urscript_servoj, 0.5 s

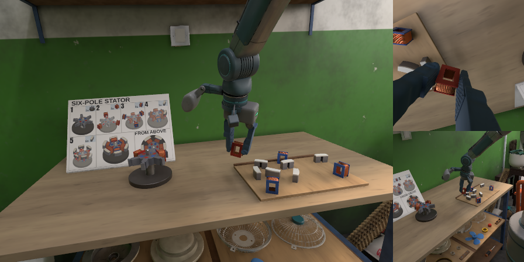R joints -10 12 119 -9 32 54, 533 68 127, 30 -3 -95, 58 80 16, 32. Torso joints 47. Base. Camera -37 245 344, 96 -12 -27, -14 -99 -5
servoj([-0.1730, 0.2136, 2.0742, -0.1504, 0.5606, 0.9361])
rq_move(164)
set_torso([0.047])
set_base([0.000, 0.000, 0.0000])

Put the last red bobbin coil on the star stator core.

servoj([-0.4344, 0.2777, 1.9518, -0.2392, 0.6109, 1.0553])
rq_move(255)
set_base([0.000, 0.000, -0.0001])
